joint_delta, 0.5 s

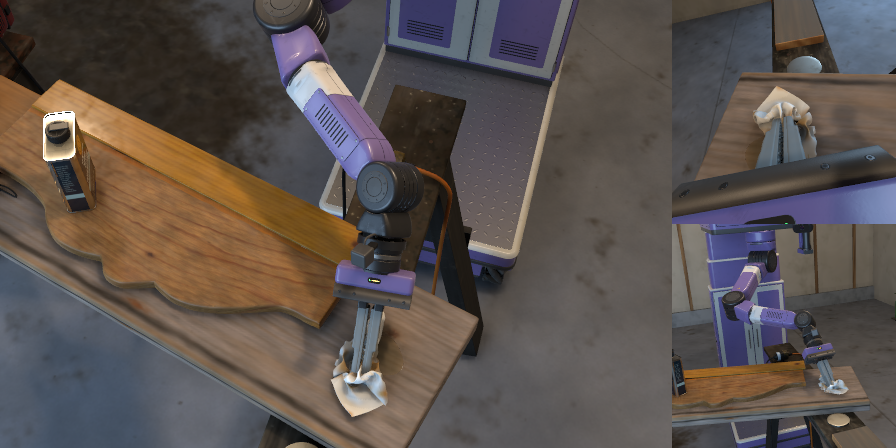R joints 41 69 -94 88 -150 54 58, 1044 47 816, 74 7 -67, 10 -99 0, 3. Torso joints 352. Camera 1563 177 1959, -54 -17 -83, -30 95 0

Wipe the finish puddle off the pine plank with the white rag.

R486489502516479525520502
